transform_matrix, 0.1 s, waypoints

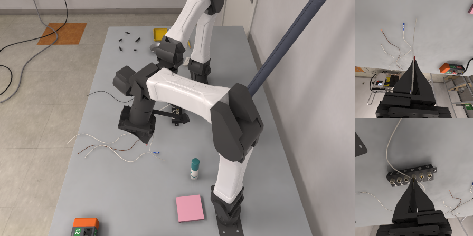R 174 -119 45, 8 0 -100, 7 100 0, 2. L 290 98 129, 32 2 -95, 9 99 6, 2. Camera 236 588 796, -5 -65 -76, -100 8 0
right matrix: -0.994 0.070 0.082 0.174 0.070 0.998 -0.002 -0.119 -0.082 0.004 -0.997 0.045; gripper: 0.002
left matrix: -0.943 0.093 0.320 0.290 0.106 0.994 0.023 0.098 -0.315 0.056 -0.947 0.129; gripper: 0.002

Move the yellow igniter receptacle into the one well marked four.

right matrix: -0.994 0.074 0.087 0.174 0.073 0.997 -0.013 -0.119 -0.087 -0.006 -0.996 0.045; gripper: 0.018
left matrix: -0.942 0.090 0.325 0.290 0.103 0.995 0.021 0.097 -0.321 0.053 -0.946 0.130; gripper: 0.000
